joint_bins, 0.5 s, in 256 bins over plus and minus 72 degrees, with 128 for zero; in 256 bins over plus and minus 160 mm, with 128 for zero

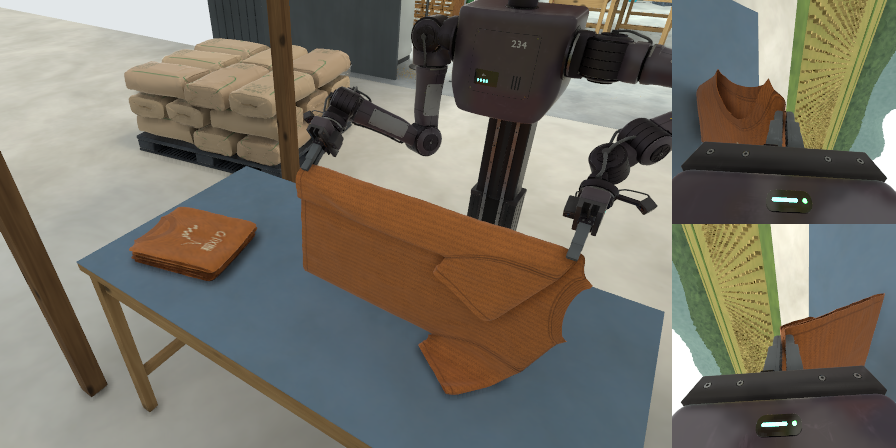R joints 6 -6 33 123 -59 -65 -61, 545 -322 401, 82 0 -57, -57 0 -82, 5. L joints 97 86 -115 125 -21 -37 15, 546 317 401, 82 0 -57, 57 0 82, 4. Torso joints 944. Base. Camera 1375 351 962, -67 -48 -57, -57 82 -1

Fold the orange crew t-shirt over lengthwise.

105 123 131 137 134 141 120 16 116 137 118 136 150 124 110 0 127 128 128 128
